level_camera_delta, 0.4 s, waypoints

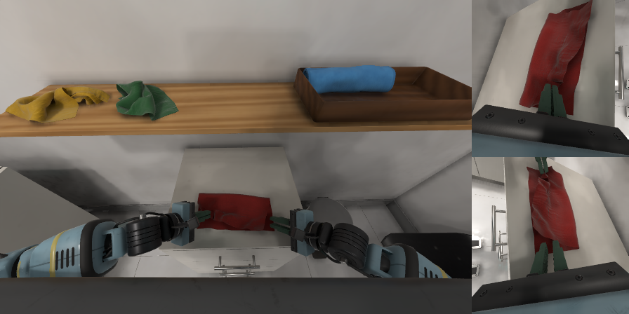R 129 540 184, -62 64 46, 1 -58 82, 12. L -102 541 210, 54 68 49, 1 58 -81, 2. Base. Head 0 49. Camera 1323, 0 75 66, 100 0 0

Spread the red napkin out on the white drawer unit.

R523489477499500500523 L481490475499501500530 B500500500 E500499
